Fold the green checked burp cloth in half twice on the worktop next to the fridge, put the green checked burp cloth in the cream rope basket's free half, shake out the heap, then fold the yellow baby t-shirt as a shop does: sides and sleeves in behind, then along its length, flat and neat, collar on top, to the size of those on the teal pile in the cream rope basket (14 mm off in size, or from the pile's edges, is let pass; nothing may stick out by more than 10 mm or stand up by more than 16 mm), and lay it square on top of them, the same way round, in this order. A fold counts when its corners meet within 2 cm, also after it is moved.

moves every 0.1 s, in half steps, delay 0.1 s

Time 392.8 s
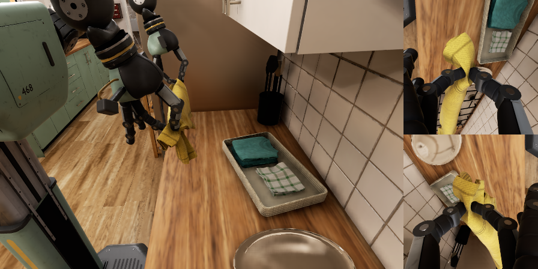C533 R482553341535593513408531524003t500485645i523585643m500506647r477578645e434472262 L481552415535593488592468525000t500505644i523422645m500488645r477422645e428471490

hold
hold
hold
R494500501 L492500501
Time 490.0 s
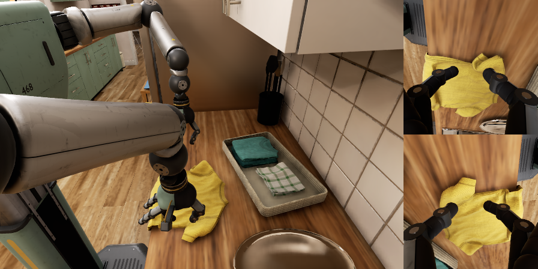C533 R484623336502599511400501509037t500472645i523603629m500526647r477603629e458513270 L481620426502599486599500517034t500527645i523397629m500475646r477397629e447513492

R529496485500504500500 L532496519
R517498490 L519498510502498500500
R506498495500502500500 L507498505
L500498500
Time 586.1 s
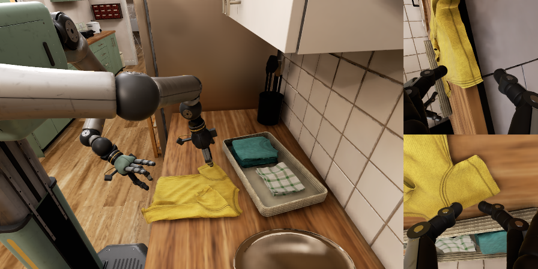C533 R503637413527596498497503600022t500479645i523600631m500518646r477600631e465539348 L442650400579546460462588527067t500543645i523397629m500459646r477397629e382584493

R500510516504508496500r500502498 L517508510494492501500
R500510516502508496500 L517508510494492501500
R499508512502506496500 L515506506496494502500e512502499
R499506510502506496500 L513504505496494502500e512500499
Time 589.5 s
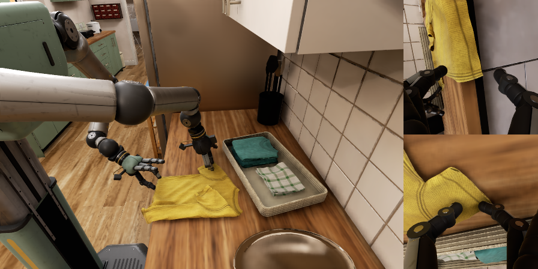C533 R504647417531595498505501600022t500479645i523600631m500518646r477599632e459546356 L448653403581546464458589519067t500543645i523397629m500459646r477397629e385584493

Rm500501501
hold
hold
hold
R498502496t500501501i500502498m500499501
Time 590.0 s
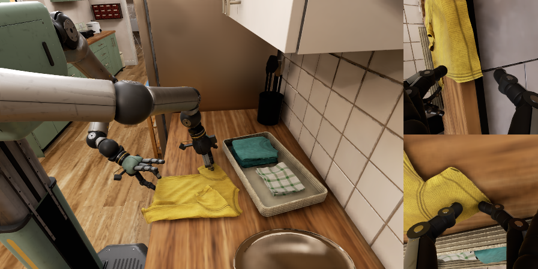C533 R504647417531595498505501600022t500479645i523600631m500518646r477599632e458546356 L448653403581546464458589519067t500543645i523397629m500459646r477397629e385584493

Rt500504500m500496500
Rm500495500
Rt500505500i500503497m500495500
Rt500505500m500495500
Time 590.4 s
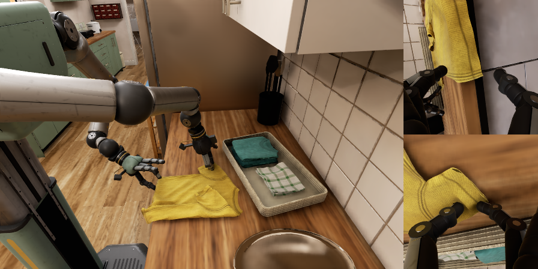C533 R504647417531595498505501600016t500481645i523599632m500515646r477599632e459546356 L448653403581546464458589519067t500543645i523397629m500459646r477397629e385584493

Rm500495500
R498504498t500504500m500495500
Rt500504500m500495500
Rt500504500m500495500
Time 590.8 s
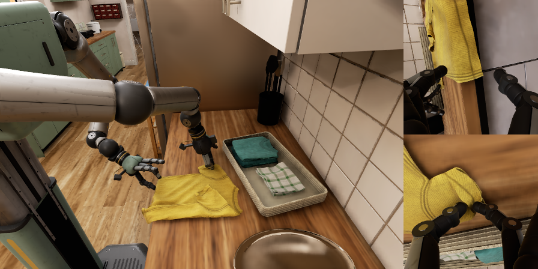C533 R504647417531595498505501600007t500486645i523599632m500510646r477599632e459546356 L448653403581546464458589519067t500543645i523397629m500459646r477397629e385584493

Rt500504500m500495500
Rt500504500m500495500
Rt500504500m500495500
R498502496t500499500m500497500
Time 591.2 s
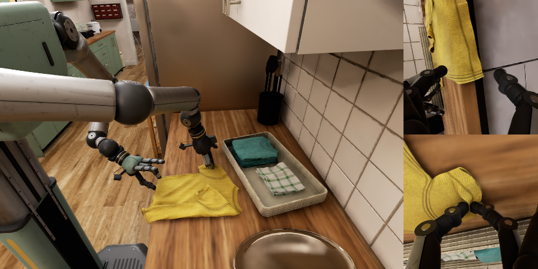C533 R504647418531595498505500600000t500488645i523599632m500506647r477599632e458546356 L448653403581546464458589519067t500543645i523397629m500459646r477397629e385584493

Rt500504498i500503497m500494497
R498504496t500508497i500499500m500489494r500499500
Ri500496503m500489494r500496504
Ri500495504r500494505
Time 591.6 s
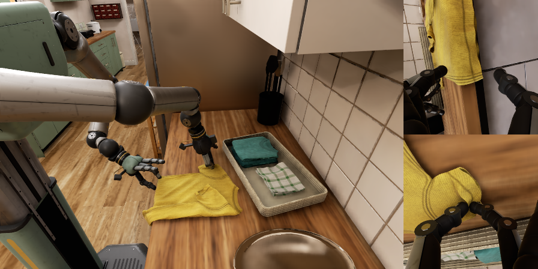C533 R504647418531595498505500600000t500488645i523597634m500505647r477597634e459546356 L448653403581546464458589519067t500543645i523397629m500459646r477397629e385584493

Ri500496503m500488495r500495504
Ri500497502r500495504
hold
Rr500497502
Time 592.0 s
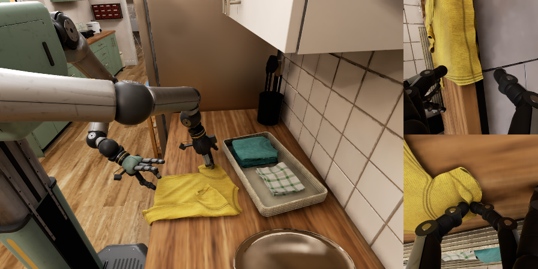C533 R504647417531595498505500600000t500489645i523589640m500506647r477591638e459546356 L448653403581546464458589519067t500543645i523397629m500459646r477397629e385584493

Ri500501499
hold
Rr500498501
Ri500503498
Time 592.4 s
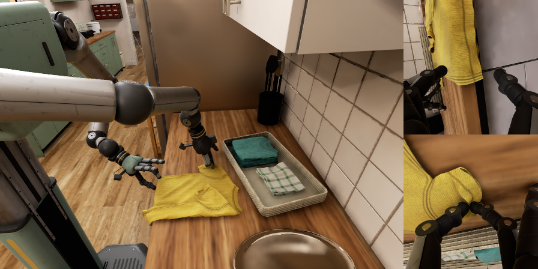C533 R504647417531595498505500600000t500488645i523585643m500506647r477589640e459546356 L448653403581546464458589519067t500543645i523397629m500459646r477397629e385584493

Rr500498501
Rr500497502
R498504496r500497502
hold
Rr500499500
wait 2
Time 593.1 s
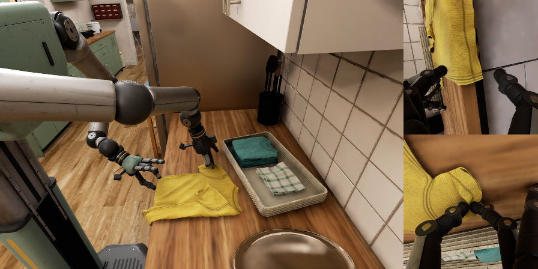C533 R504647417531595498505500600000t500488645i523585642m500506647r477584643e459546356 L448653403581546464458589519067t500543645i523397629m500459646r477397629e385584493

R498502496r500497501 L500498498
R498500496i500504497m500489495 L502498498500498500500
R498498498t500502498i500508495m500496497r500503498 L504498496
R498496498t500492500i500514490m500509499r500513492 L504498496
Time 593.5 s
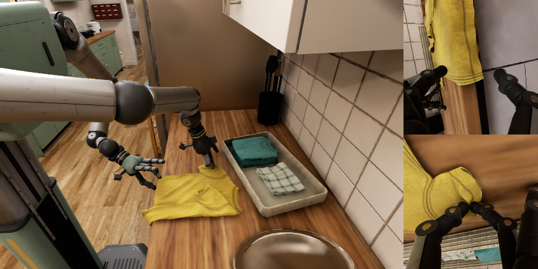C533 R504647417531595498505500600000t500488645i523585642m500506647r477582643e459546356 L448653403581546464458589519067t500543645i523397629m500459646r477397629e385584493

R498492496t500486500i500512491m500518500r500517489 L508498495
R498490496t500485500i500508494m500520500r500515489 L508498495
R498492496502502500500i500505496m500514500r500510492 L508498495
R498494496504502502500i500506495m500506500r500506495 L510496495
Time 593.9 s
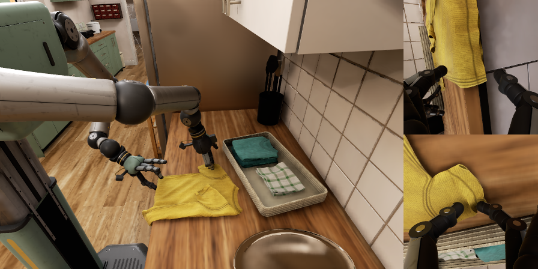C533 R504646417531595498505500600023t500479645i523597634m500519647r477597634e459546355 L450653403582546464458589519067t500543645i523397629m500459646r477397629e385585492

R497494494t500498500 L509496493
R497496494502500504500 L509496493498500500500
R497496494504500504500 L510498495
R497496492 L510498495
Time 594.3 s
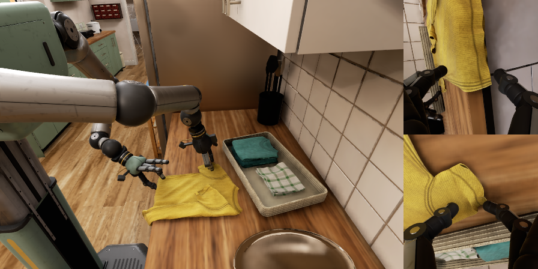C533 R504645417529596500506498600035t500473645i523602630m500525646r477603629e460545353 L453652402581546464458589518067t500543645i523397629m500459646r477397629e386585492

R497496492502500502500 L508496495
R497498494502500502500 L506496495
R497498494
R497498494502500500500 L500498496
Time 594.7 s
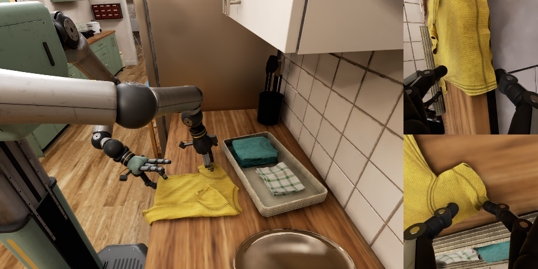C533 R504645416528596502506496600035t500473645i523602630m500525646r477603629e462545351 L455652401581546464458589518067t500543645i523397629m500459646r477397629e387585492

hold
L500500498
L500500498
hold
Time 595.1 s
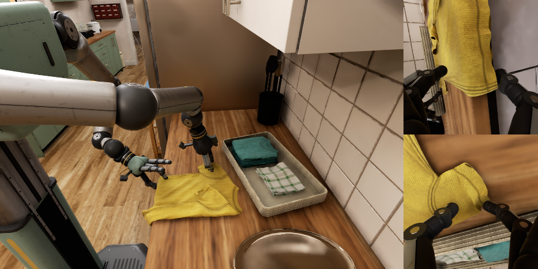C533 R504645416528596503506495600035t500473645i523602630m500525646r477603629e462545349 L455652401581546464458589518067t500544645i523397629m500459646r477397629e387585491

Rt500501500m500499500
R498502496t500502499m500496499r500499501 Lt500500499
R499506494t500505499i500498502m500491498r500495504
R499508494t500501500i500500499m500499500r500500501
R499508494t500503499i500499500m500496499r500499501
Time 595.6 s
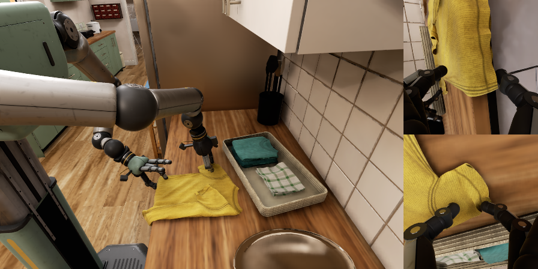C533 R504646415528596503506496600027t500476644i523602630m500520645r477600631e462546349 L455652401581546464458589518068t500544645i523397629m500459646r477397629e387585491

R500508496t500499501i500502498m500504501r500503498
R500508498
R498508498i500504496
Rt500497502i500504496
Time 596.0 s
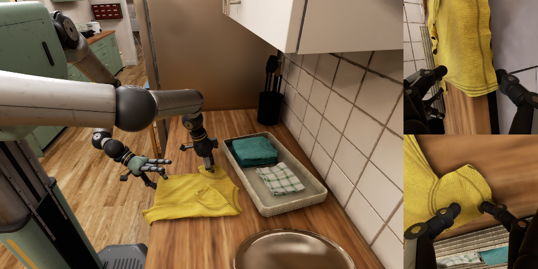C533 R504647415528596502506496600029t500477644i523600632m500522646r477603629e462546350 L455652401581546464458589518068t500544644i523397629m500459646r477397629e387585491

Lt500500501
R498506498
Rt500496502
hold
R498504496t500496502
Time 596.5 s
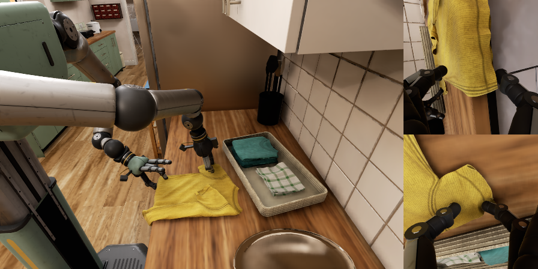C533 R504647415528596502506496600030t500476644i523599632m500523646r477603629e461546350 L455652401581546464458589518068t500544645i523397629m500459646r477397629e388585491

Rt500499501i500503497m500499500
Rt500504500m500496500
Rt500505500
Rm500496500
Rt500504500m500496500
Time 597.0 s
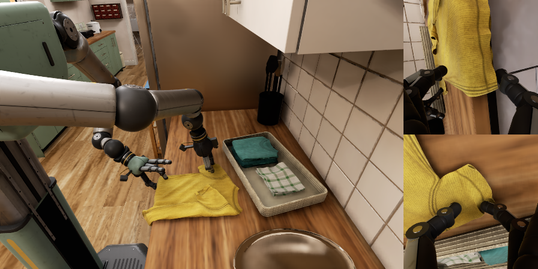C533 R504647415528596502506496600025t500478645i523599633m500521646r477603629e462546350 L455652401581546464458589518068t500544645i523397629m500459646r477397629e388585491

Rt500504500m500496500
Rt500504500m500496500
Rm500496500
Rt500503500m500496500
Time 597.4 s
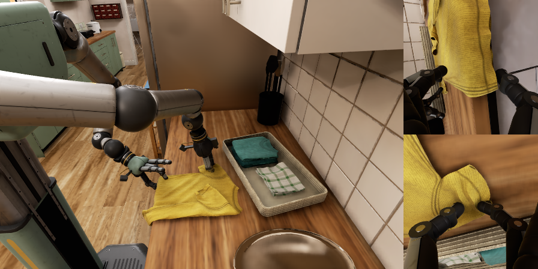C533 R504647414528596502506496600017t500482644i523599633m500517646r477603629e462546350 L455652401581546464458589518068t500544645i523397629m500459646r477397629e388585491

Rt500503501m500496501
Rt500503501m500496500
Rt500503501m500495500
Rt500504501m500494500
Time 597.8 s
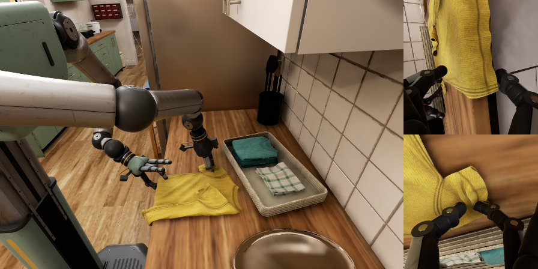C533 R504647414528596502506496600010t500485644i523599633m500513647r477603629e462546349 L455652401581546464458589518068t500544645i523397629m500459646r477397629e387585491

Rt500504500m500495500
Rt500505500m500494500
Rt500505500m500494499
Rt500499500m500493499
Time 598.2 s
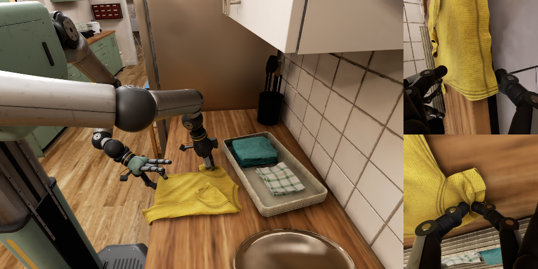C533 R504647415528596502506496600001t500489645i523599633m500508647r477603629e462546349 L455652401581546464458589518068t500544645i523397629m500459646r477397629e387585491

Rt500501500m500496499
Rt500505498i500503497m500491496r500499501
Rt500509497i500500499m500487494r500496504
Rt500510496i500497503m500484492r500493506
Rt500510496i500495504r500493506
Ri500495503r500494505
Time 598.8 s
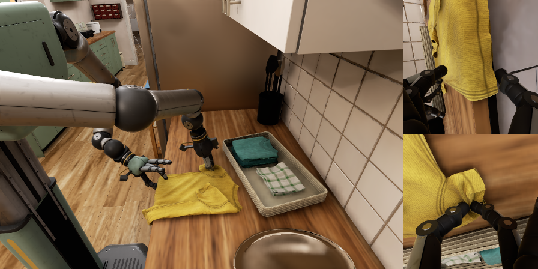C533 R504647415528596502506496600000t500489645i523596635m500506648r477600632e462546349 L455652401581546464458589518068t500544645i523397629m500459646r477397629e387585491

Ri500495503r500494505
Ri500496503r500494505
Ri500493504
Rr500497502
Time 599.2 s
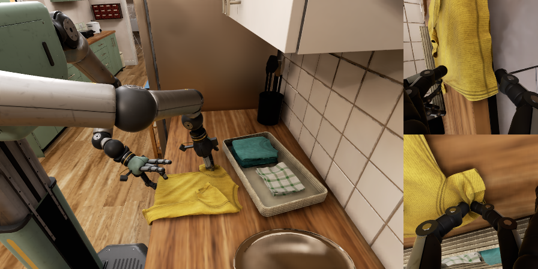C533 R504647415528596502506496600000t500489645i523590639m500506648r477592638e462546349 L455652401581546464458589518068t500544645i523397629m500459646r477397629e387585491

Ri500497502
Ri500497502
Rr500501499
Ri500499500
